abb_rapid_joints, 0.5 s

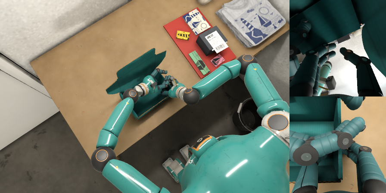R joints 70 47 -67 124 -150 90 -3, 484 -98 40, 59 1 -81, 1 -100 -1, 10, tips 0 -14 144, 12 13 145, -12 12 144. L joints 89 41 -85 83 -20 26 -26, 517 -113 109, 1 -93 -37, 88 -17 44, 9, tips 0 14 145, 12 -12 147, -12 -12 147. Torso joints 449. Base. Camera 289 199 1112, 20 -15 -97, -61 -79 0
T_ROB_R: MoveAbsJ [70.0,47.4,-66.9,123.9,-150.2,90.0,-2.9], vmax, fine, tool0;
T_ROB_R: g_MoveTo 9.7;
T_ROB_R: Set_thumb [0.0,-14.2,143.8];
T_ROB_R: Set_index [11.5,13.0,144.9];
T_ROB_R: Set_middle [-11.5,12.1,144.2];
T_ROB_L: MoveAbsJ [88.6,41.4,-84.8,83.3,-20.0,25.7,-25.5], vmax, fine, tool0;
T_ROB_L: g_MoveTo 9.1;
T_ROB_L: Set_thumb [0.0,13.8,145.4];
T_ROB_L: Set_index [11.5,-12.3,146.8];
T_ROB_L: Set_middle [-11.5,-12.4,146.7];
Set_torso [448.9];
Set_base [0.0,0.0,0.0];

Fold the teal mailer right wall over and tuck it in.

T_ROB_R: MoveAbsJ [69.8,47.6,-66.9,123.4,-149.9,89.5,-3.1], vmax, fine, tool0;
T_ROB_R: g_MoveTo 0.2;
T_ROB_R: Set_thumb [0.0,9.4,131.7];
T_ROB_R: Set_index [11.5,-2.5,139.3];
T_ROB_R: Set_middle [-11.5,-2.4,139.1];
T_ROB_L: MoveAbsJ [86.6,40.6,-84.1,81.6,-20.4,26.6,-27.2], vmax, fine, tool0;
T_ROB_L: g_MoveTo 9.9;
T_ROB_L: Set_thumb [0.0,14.1,145.5];
T_ROB_L: Set_index [11.5,-13.3,147.1];
T_ROB_L: Set_middle [-11.5,-12.7,146.8];
